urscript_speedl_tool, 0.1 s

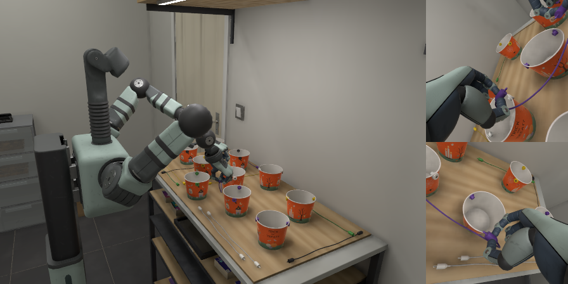R 37 525 1077, -22 95 23, 96 25 -11, 2, tips 16 28 91, 18 46 92, 5 37 53, -8 36 47. L 52 520 1246, 22 97 -5, -93 23 28, 1, tips 14 -28 90, 16 -46 91, 5 -38 53, -9 -36 47. Base. Camera 677, 1 32 95, 100 -2 0

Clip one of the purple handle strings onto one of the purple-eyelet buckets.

speedl(in_tool([-0.097, -0.037, 0.013, 0.22, 0.36, 0.48]), a=5) # right
rq_move(255) # right
set_thumb([0.000, 0.000, 0.000]) # right
set_index([0.000, 0.000, 0.000]) # right
set_middle([0.000, 0.000, 0.000]) # right
set_ring([0.000, 0.000, 0.000]) # right
speedl(in_tool([0.066, -0.060, 0.034, -0.25, -0.36, 0.16]), a=5) # left
rq_move(255) # left
set_thumb([0.000, 0.000, 0.000]) # left
set_index([0.000, 0.000, 0.000]) # left
set_middle([0.000, 0.000, 0.000]) # left
set_ring([0.000, 0.000, 0.000]) # left
set_base([0.000, 0.000, 0.00])
